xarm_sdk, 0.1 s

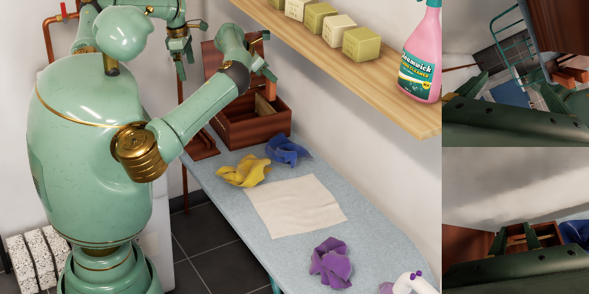R 624 120 1049, 67 -3 -74, -3 -100 1, 34. L 418 311 1031, 14 -11 -98, -57 -82 0, 110. Base. Camera -237 -1411 2016, 33 74 -58, 91 -42 -1
right.set_servo_cartesian([624.4, 120.0, 1049.2, 179.5, -42.1, -1.7])
right.set_gripper_position(262)
left.set_servo_cartesian([418.0, 310.6, 1031.3, 179.8, -10.3, -34.9])
left.set_gripper_position(850)
base.move(0.0, 0.0, 0.0)

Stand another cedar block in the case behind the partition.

right.set_servo_cartesian([624.6, 119.3, 1043.5, 179.6, -42.2, -1.7])
right.set_gripper_position(127)
left.set_servo_cartesian([418.2, 310.4, 1031.3, 179.8, -10.2, -34.9])
base.move(0.3, -0.1, 0.0)
